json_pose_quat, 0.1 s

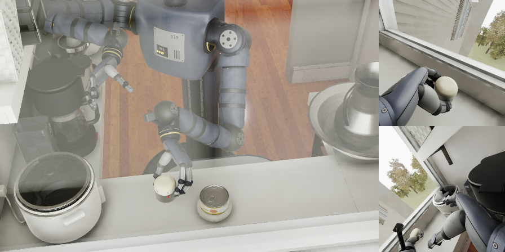R 499 17 278, 52 78 -35, 83 -56 0, 96, tips 15 -12 123, 21 106 124, 4 106 125, -13 107 122, -28 104 102. L 631 262 124, 74 -7 -67, -16 -99 -6, 56, tips 15 -12 124, 21 -83 125, 4 -82 125, -13 -76 122, -27 -78 109. Camera 1391 781 1253, -62 -35 -70, -45 89 -5
{"right": {"position": [0.499, 0.017, 0.278], "rotation": [0.266, -0.725, -0.387, -0.504], "gripper": 0.096, "thumb": [0.015, -0.012, 0.123], "index": [0.021, 0.106, 0.124], "middle": [0.004, 0.106, 0.125], "ring": [-0.013, 0.107, 0.122], "little": [-0.028, 0.104, 0.102]}, "left": {"position": [0.631, 0.262, 0.124], "rotation": [0.003, 0.911, -0.085, 0.404], "gripper": 0.056, "thumb": [0.015, -0.012, 0.124], "index": [0.021, -0.083, 0.125], "middle": [0.004, -0.082, 0.125], "ring": [-0.013, -0.076, 0.122], "little": [-0.027, -0.078, 0.109]}}

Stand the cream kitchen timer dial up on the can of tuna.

{"right": {"position": [0.499, 0.018, 0.279], "rotation": [0.265, -0.726, -0.387, -0.503]}, "left": {"position": [0.609, 0.305, 0.130], "rotation": [-0.001, 0.910, -0.081, 0.406], "gripper": 0.041, "thumb": [0.017, -0.034, 0.121], "index": [0.021, -0.071, 0.124], "middle": [0.004, -0.074, 0.124]}}
